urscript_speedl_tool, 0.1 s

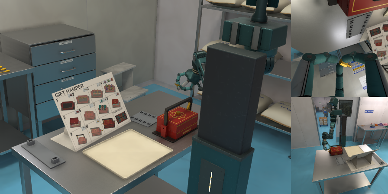R 219 760 1909, -64 73 25, -77 -59 -25, 14, tips 0 -13 134, 14 8 135, -14 8 135. Base. Camera 936, 2 40 92, 100 -4 0

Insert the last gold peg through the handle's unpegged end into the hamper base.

speedl(in_tool([0.018, 0.176, 0.109, -0.24, -0.34, 0.90]), a=5)
rq_move(255)
set_thumb([0.000, 0.000, 0.000])
set_index([0.000, 0.000, 0.000])
set_middle([0.000, 0.000, 0.000])
set_base([0.000, 0.000, 0.00])
